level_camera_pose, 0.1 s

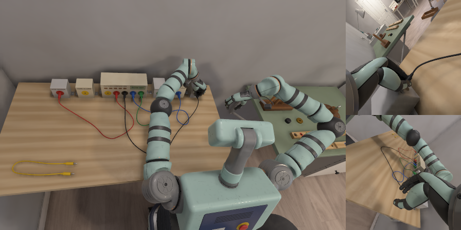R 424 690 555, 0 100 0, -100 0 9, 26, tips 13 20 104, 18 59 105, 4 59 105. L 295 804 709, 1 100 -1, -100 1 5, 6, tips 13 -29 104, 14 -48 104, 3 -47 105. Base. Camera 1653, 16 81 56, 98 -19 0
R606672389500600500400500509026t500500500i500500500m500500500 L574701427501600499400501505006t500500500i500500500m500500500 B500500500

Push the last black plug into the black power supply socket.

R606673389500600500400500509027t500499500 L573701428500600499400500510000t499477490i502515494m501508496
